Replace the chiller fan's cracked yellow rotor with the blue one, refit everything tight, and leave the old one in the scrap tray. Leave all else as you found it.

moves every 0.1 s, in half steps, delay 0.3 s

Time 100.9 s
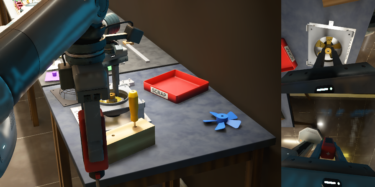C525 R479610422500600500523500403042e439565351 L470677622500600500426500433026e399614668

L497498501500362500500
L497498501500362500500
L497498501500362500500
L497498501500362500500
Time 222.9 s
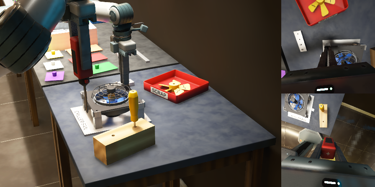C525 R461610529500600500551500414042e443565449 L481675647500600500546500411007e422616707

L497508501
L497508501
hold
hold
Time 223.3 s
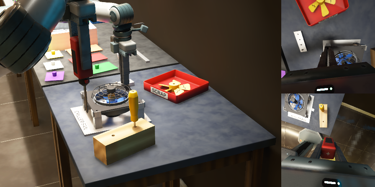C525 R461610529500600500551500414042e443565449 L482676647500600500546500411007e422616707

hold
hold
L496498502500500500516
hold
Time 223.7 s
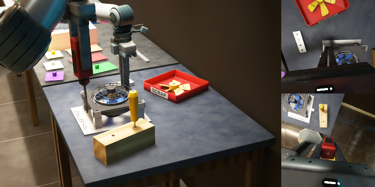C525 R461610529500600500551500414042e443565449 L482677647500600500546500411007e421617707

hold
hold
hold
hold
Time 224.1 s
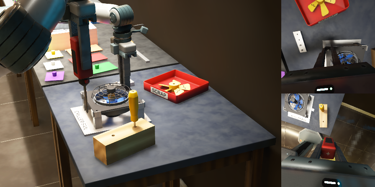C525 R461610529500600500551500414042e443565449 L481677647500600500546500411023e421617707

L499482502
L497466505
L490458529
L480464556
L472484586
L468504600
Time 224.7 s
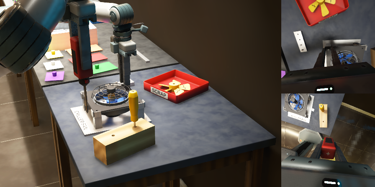C525 R461610529500600500551500414042e443565449 L482675647500600500546500411023e421616707

L466524606
L467536604e434518556
L467546601e434520551
L468550595e438522544
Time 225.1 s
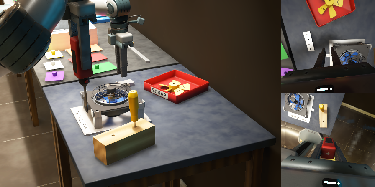C525 R460610529500600500551500414042e443565449 L478671659500600500546500411023e414615715

L473556579e449524534
L481556559
L488550535
L493542515
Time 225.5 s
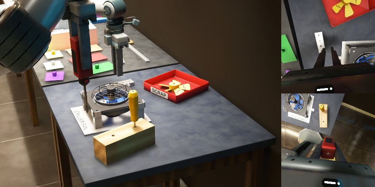C525 R460610529500600500551500414042e443565449 L473678676500600500546500411023e403618724

L495532504
L498522499
hold
hold
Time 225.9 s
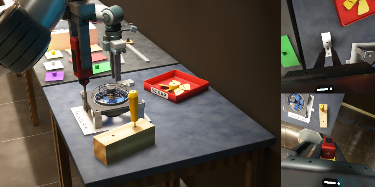C525 R460610529500600500551500414042e443565449 L471687684500600500546500411023e397622727

hold
L497498501
hold
hold
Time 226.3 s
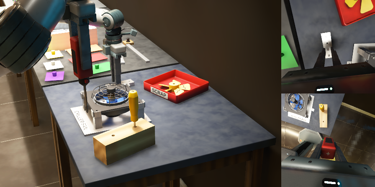C525 R460610529500600500551500414042e443565449 L471690684500600500546500411023e397624727

L497498501500498500477
hold
hold
hold
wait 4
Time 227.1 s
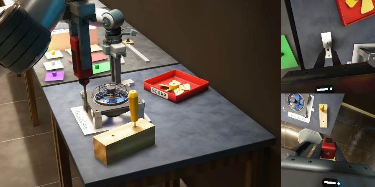C525 R460610529500600500551500414042e443565449 L470690684500600500547500411023e397624727

hold
hold
L498486499
L498474499
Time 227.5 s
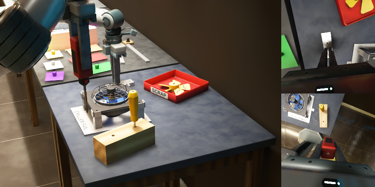C525 R460610529500600500551500414042e443565449 L470690684500600500547500411007e397624727

L500456500
L496446495
L493434465
L488428427
L483432394
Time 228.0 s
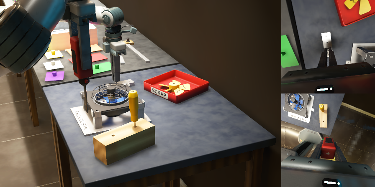C525 R461610529500600500551500414042e443565449 L471687684500600500547500411007e397622727

L479440375e560468459
L477452367
L480458364
L479462361
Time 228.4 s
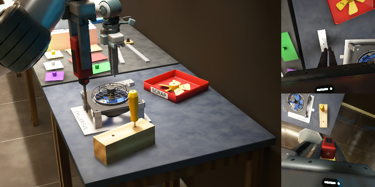C525 R460610529500600500551500414042e443565449 L469676674500600500547500412007e401617725

L479466361
L477472360
L477474360
L477478360
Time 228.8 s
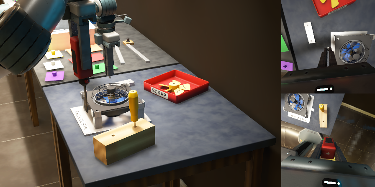C525 R461610529500600500551500414042e443565449 L466668651500600501547500412007e413613716

L477482360
L478490358
L479500361
L482518379
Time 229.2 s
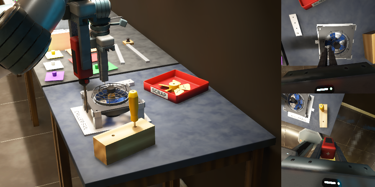C525 R461610529500600500551500414042e443565449 L463664628500600501547501412007e426610702

L484534404
L489544442
L492544474
L497536493
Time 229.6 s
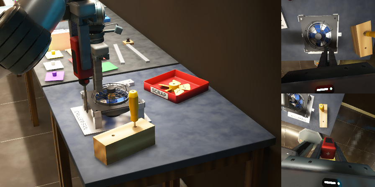C525 R461610529500600500551500414042e443565449 L460664604500600501547501412007e437609684

L497526501
hold
hold
hold
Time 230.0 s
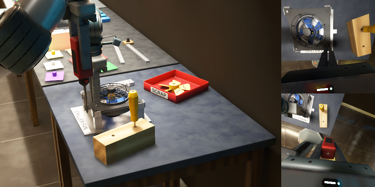C525 R461610529500600500551500414042e443565449 L459671597500600500547500412007e439614679

hold
hold
L497500501
L497506501
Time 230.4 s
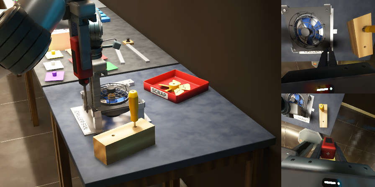C525 R461610529500600500551500414042e443565449 L459673597500600500547500411007e439615679

L497510501
L497512501
L497512501
L497512501
L497510501
hold
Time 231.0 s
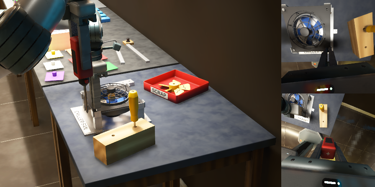C525 R461610529500600500551500414042e443565449 L459675596500600500547500411007e439616679

L499502502
hold
hold
L499500502500500500516
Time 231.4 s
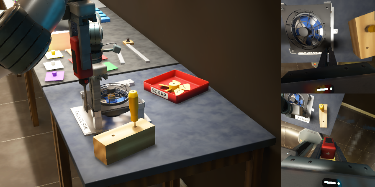C525 R461610529500600500551500414042e443565449 L459677597500600500547500411007e439617679

hold
hold
hold
hold
hold
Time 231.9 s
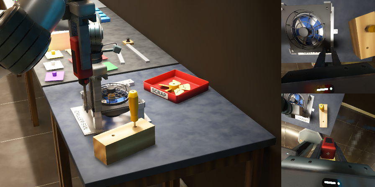C525 R460610529500600500551500414042e443565449 L459677597500600500546500411023e439617679

L497480501
L497462505
L498436527
L501424557
L503436595
L504460624
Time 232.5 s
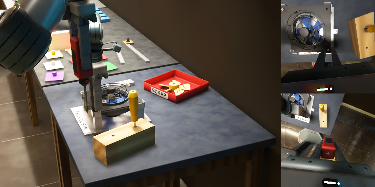C525 R461610529500600500551500414042e443565449 L459675597500600500546500411023e439616679

L506486641
L506502644
L506516644
L506524644501500498500
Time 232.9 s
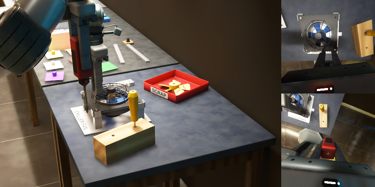C525 R460610529500600500551500414042e443565449 L460664610500600500546500411023e434610690

L506530644
L506534641
L507540640
L507544640e421518565
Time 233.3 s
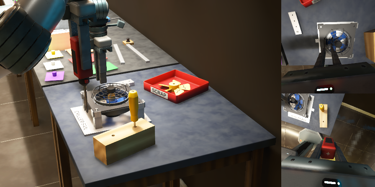C525 R461610529500600500551500414042e443565449 L461666634500600500546500411023e421613708

L506552637
L505556631
L504560610
L502560585
